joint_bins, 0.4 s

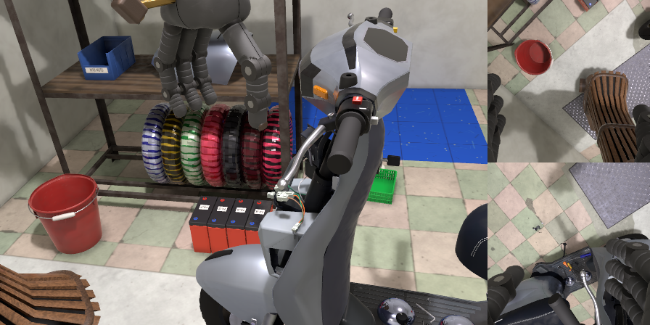R joints 13 100 64 -92 105 49, 365 -776 1150, -3 -10 -99, -22 97 -9, 83, tips 0 -55 145, 23 45 146, 0 45 146, -23 45 146. L joints -2 148 116 -36 66 -75, 436 373 1162, 0 0 -100, 0 -100 0, 126, tips 0 76 145, 23 -74 147, 0 -74 147, -23 -74 147. Torso joints 697. Camera 154 -1190 1363, 41 74 -53, 84 -53 -8

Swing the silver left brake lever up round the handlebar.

101 130 173 130 89 146 103 128 138 128 128 117 128 128 117 128 128 117 128 128 128 128 128 128 128 255 128 128 128 128 128 128 128 128 128 128 128 128 128
